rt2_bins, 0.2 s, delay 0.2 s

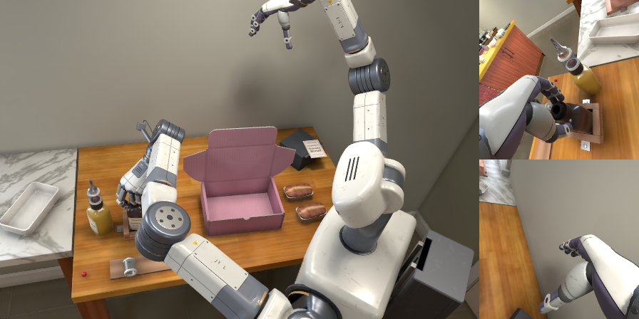R 495 -381 1355, 0 0 -100, 100 0 0, 96, tips 15 -12 123, 21 106 124, 4 106 125, -13 107 122, -28 104 102. L 636 65 986, 1 3 -100, -25 -97 -3, 42, tips 15 -18 124, 24 -75 125, 6 -75 125, -10 -41 66, -22 -39 59. Base. Camera 60 585 1900, 32 -64 -70, -85 -52 9

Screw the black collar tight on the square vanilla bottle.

0 128 128 128 128 128 128 0 128 128 128 128 128 128 128 128 128 128 128 128 128 128 128 128 128 128 128 128 128 170 128 128 128 128 128 128 128 128 128 128 128 128 128 128 128 128 128 128
